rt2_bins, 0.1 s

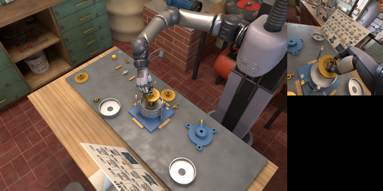R 526 -215 1030, -15 35 -92, 87 49 4, 8, tips 13 24 105, 13 53 106, 5 37 54, -8 35 48. Base. Camera 937 213 1755, -41 -47 -78, -73 68 -3

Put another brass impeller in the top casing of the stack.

0 128 128 128 128 128 128 255 128 128 128 128 128 128 128 128 128 128 128 128 128 128 128
